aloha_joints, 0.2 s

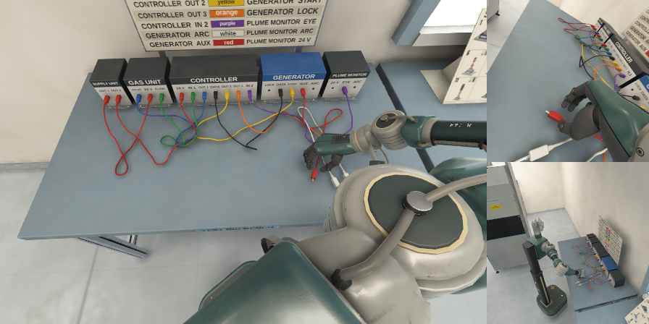R joints 78 117 -125 110 -38 29 94, 226 -420 838, -2 13 -99, 85 52 6, 23, tips 15 28 124, 24 65 126, 6 66 125, -10 41 66, -22 39 59. Torso joints 735. Base. Head -37 60. Camera 102 -46 1439, 39 -30 -87, -61 -79 0
[1.367, 2.034, -2.181, 1.918, -0.666, 0.511, 1.641, 0.24, 0.015, 0.028, 0.124, 0.024, 0.065, 0.126, 0.006, 0.066, 0.125, -0.010, 0.041, 0.066, -0.022, 0.039, 0.059, 0.735, 0.000, 0.000, 0.000, -0.653, 1.052]

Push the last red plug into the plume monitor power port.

[1.417, 2.005, -2.261, 1.886, -0.632, 0.487, 1.588, 0.24, 0.015, 0.028, 0.124, 0.024, 0.065, 0.126, 0.006, 0.067, 0.125, -0.010, 0.041, 0.065, -0.022, 0.039, 0.059, 0.735, 0.000, 0.000, 0.001, -0.652, 1.051]
